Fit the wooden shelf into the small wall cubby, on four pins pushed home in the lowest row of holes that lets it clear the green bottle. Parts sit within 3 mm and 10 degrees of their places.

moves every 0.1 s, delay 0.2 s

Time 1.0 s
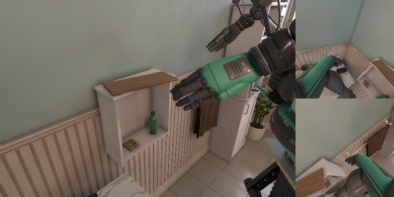C527 R580545485422557475501541591096t515488623i521606624m504606625r487607622l472604602e682562463 L525545349473567570590492542096t515512623i521394624m504394625r487393622l472396602e566550250

hold
B500500497
B499500488
B498500475
B498499462
B497499451
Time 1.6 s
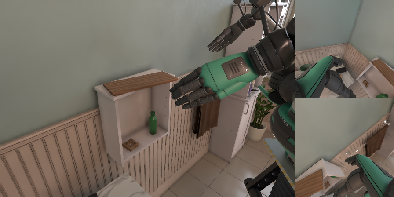C527 R583545486422557477503541591096t515488623i521606624m504606625r487607622l472604602e684562462 L525545351475567570591492540096t515512623i521394624m504394625r487393622l472396602e565550251

B496499441
B496500433
B496500428
B496500424
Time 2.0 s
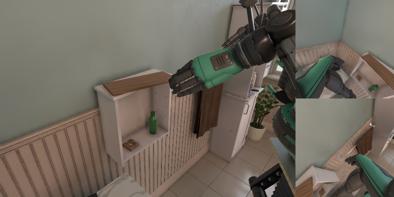C527 R605545491419557489517541589096t515488623i521606624m504606625r487607622l472604602e699562453 L527545367486567573596492526096t515512623i521394624m504394625r487393622l472396602e552550260

B495499422
B495499422
B495499425
B496499430
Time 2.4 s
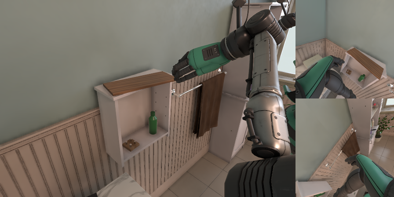C527 R638545491418557508537541583096t515488623i521606624m504606625r487607622l472604602e721562434 L533545388503567575600492503096t515512623i521394624m504394625r487393622l472396602e534550279

B496499437
B497500446
B498500456
B498500467
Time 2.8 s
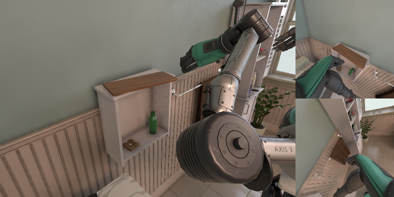C527 R667545486422557524553541574096t515488623i521606624m504606625r487607622l472604602e737562413 L544545406518567572598492483096t515512623i521394624m504394625r487393622l472396602e522550300

B499500480
B499500492
hold
hold
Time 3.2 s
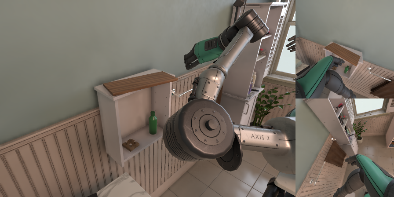C527 R678545482424557531559541569096t515488623i521606624m504606625r487607622l472604602e742562401 L549545413524567571596492475096t515512623i521394624m504394625r487393622l472396602e517550311

hold
hold
R500505500e500500495 L500505500e498509504
R500512500e500503490 L500512500e497520507
R499520500e499509488 L499521501e497528508
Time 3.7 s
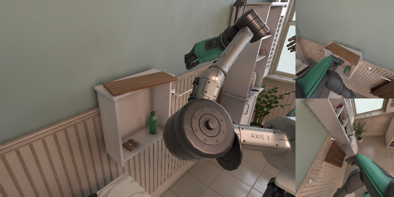C527 R678545482424557531559541569096t515488623i521606624m504606625r487607622l472604602e743562400 L549545413524567571596492475096t515512623i521394624m504394625r487393622l472396602e517550311

R499526500e498515489 L499526501e497533508
R500525501e498518492 L499526500e497532508
R500520501e498517496 L500520500e497526506
R500517500e498515497 L500517500e498521505
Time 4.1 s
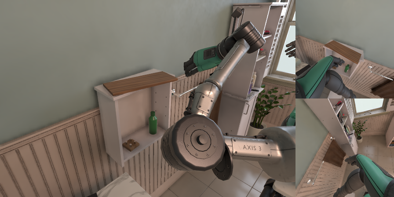C527 R678554482424558530559541569096t515488623i521606624m504606625r487607622l472604602e742565395 L548554413524567571596492475096t515512623i521394624m504394625r487393622l472396602e516561314

R500516500e498514497 L500516500e498520505
R500516500e498514497 L500516500e498520505
R501515500e497513497 L500515500e498518505
R500516499e497515496 L500516500e498520506
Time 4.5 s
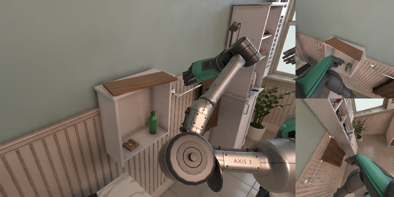C527 R677562482424557530559541570096t515488623i521606624m504606625r487607622l472604602e741572394 L548562413524567571597492475096t515512623i521394624m504394625r487393622l472396602e515571316

R500517499e497516496 L500516500e497522507
R501513500e496514497 L501513499e497520508
R501505500e497508498 Le498512508
R500500499
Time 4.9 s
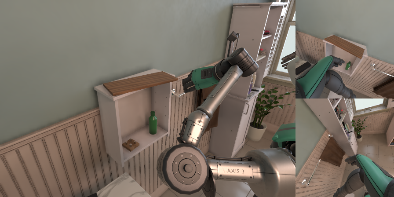C527 R677569482424557530559541569096t515488623i521606624m504606625r487607622l472604602e740579392 L548569413524567571597492475096t515512623i521394624m504394625r487393622l472396602e514580318

L500497500
hold
hold
hold
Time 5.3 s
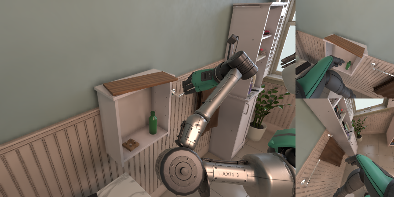C527 R678570482424557531559541569096t515488623i521606624m504606625r487607622l472604602e739581392 L549570413524567571596492475096t515512623i521394624m504394625r487393622l472396602e513583320

Li499500500m500507500r500502500
Li497500500m500533494r500520501l501508504
Li495500500m501556473r501552487l503537506
Li495500500m502552456r502563458l507561486
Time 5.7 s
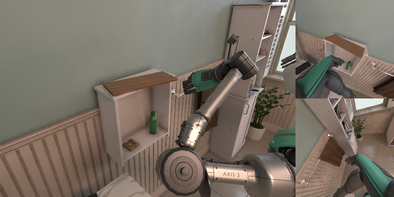C527 R678570482424557530559541569096t515488623i521606624m504606625r487607622l472604602e739581392 L549570413524567571596492475096t515512623i521394624m504398625r487395622l472396602e513583320

Lm501530460r502544447l506556457
Lr502516459l505528452
Lm501502492r501502485l501504470
Lm501500494l500499493
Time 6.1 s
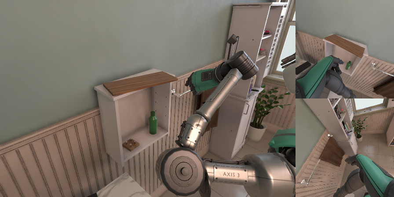C527 R678570482424557530559541569096t515488623i521606624m504606625r487607622l472604602e739581392 L549570413524567571596492475071t515512623i515395624m506456582r489460577l480461579e513583320

Lr500500498l500500498
Lm500500497r500499496
L503502501500501498500l500500498
L507505503500504495500
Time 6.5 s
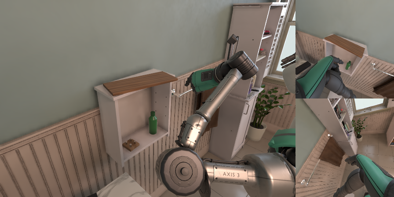C527 R678570482424557530559541569096t515488623i521606624m504606625r487607622l472604602e739581392 L549571413524567571596492475072t515512623i515395624m506456575r490460569l479461561e513583320

L513509505500507492500
L520512506499509487500e499508499
L527514507499512482500e499511498
L533514506499514478500e499514498
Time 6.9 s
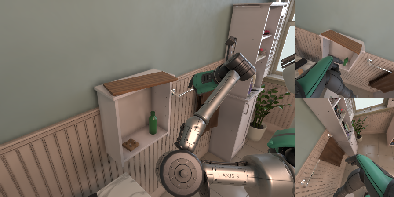C527 R678570482424557530559541569096t515488623i521606624m504606625r487607622l472604602e739581392 L553573414535564569593483468071t515512623i515395624m506457574r490460566l479461560e513585320

L538512504500515473500e500516497
L541507502500515467500e500520496
L543499499500515462500e501521496
L541490497500514456500e502522494
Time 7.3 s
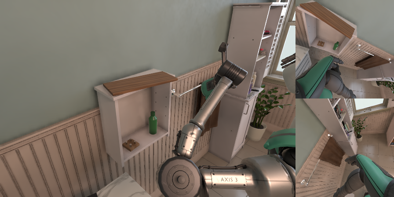C527 R678571482424557530559541569096t515488623i521606624m504606625r487607622l472604602e739581392 L569578416567546558574453451071t515512623i515395624m506457574r490460566l479461560e513590320

L535481496499512451500e502524491
L524472496498509447500e504525492
L509464498497506443500e505526490
L491461503495502440500e506527489
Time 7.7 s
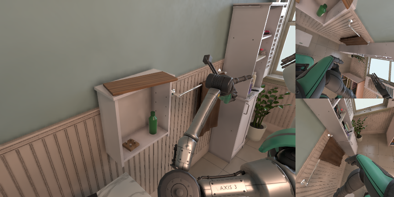C527 R678570482424557530559541569096t515488623i521606624m504606625r487607622l472604602e740581391 L586571414590493543521421443071t515512623i515395624m506457574r490460566l479461560e513599318

L471463509493498438500e507526487
L453472515491494437500e509526487
L436487519488491436500e510525486
L424507522484488437500e512524486
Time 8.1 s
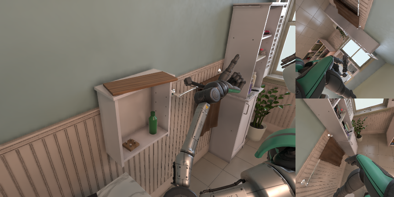C527 R678570482424557530559541569096t515488623i521606624m504606625r487607622l472604602e740581391 L579553417553429546451430449071t515512623i515395624m506457574r490460566l479461560e516609313

L418529524481485439500
L419549520479483441500e512519484
L426570515477482444500
L437586508474482448500e513516484
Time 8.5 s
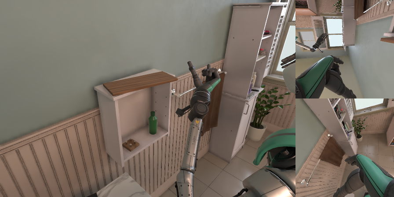C527 R678570482424557530559541570096t515488623i521606624m504606625r487607622l472604602e740581392 L544558427473430567418480446071t515512623i515395624m506457574r490460566l479461560e520618307

L450594498474483452500e513513484
L465598489473484456500e512511485
L478596482473485460500e510509486
L490588476473486465500e509506488
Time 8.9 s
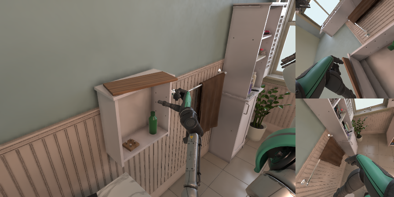C527 R678571482424557530559541569096t515488623i521606624m504606625r487607622l472604602e740581391 L517598429426496567433514427071t515512623i515395624m506457574r490460566l479461560e525625300

L500578472475488470500e509505489
L507566471478491475500e508504491
R501500500 L510553473481493480500e506503492
L510540477485494484500e504502495
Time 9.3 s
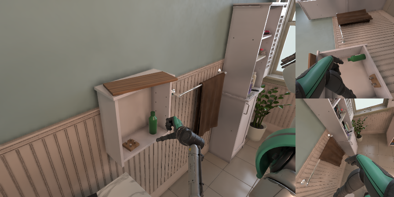C527 R678570482424557530559541569096t515488623i521606624m504606625r487607622l472604602e740581391 L514636417428554543455511411071t515512623i515395624m506457574r490460566l479461560e529628294

L509528483489496488500e503502497
L506518489492498492500
L503507495
hold
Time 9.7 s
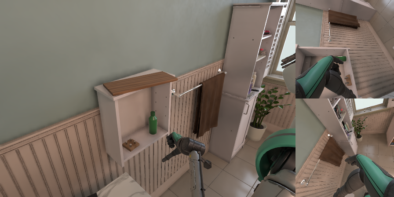C527 R678570482424557530559541569096t515488623i521606624m504606625r487607622l472604602e740581391 L519653407439575525463501407071t515512623i515395624m506457574r490460566l479461560e532629291

L500500500
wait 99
L498500502500499500500t500498501i500508502
L495500504t500493502i500513502
L492501508500498500500t500488501i500516501
